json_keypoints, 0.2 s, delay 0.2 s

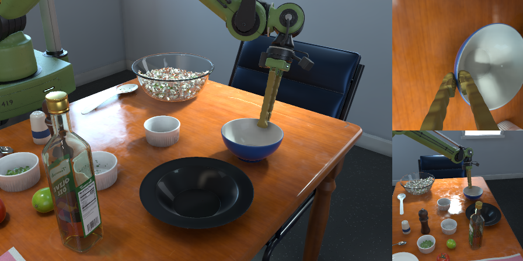R 852 253 64, 6 -40 -92, 14 -90 40, 3. Camera 1268 -532 523, -55 68 -49, 77 63 0
{"arm": {"points": [845.1, 300.7, 174.3, 850.8, 263.4, 59.8, 854.0, 242.5, 69.1]}}

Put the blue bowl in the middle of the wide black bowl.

{"arm": {"points": [845.1, 300.0, 183.2, 850.9, 261.1, 69.3, 853.8, 243.0, 77.4]}}
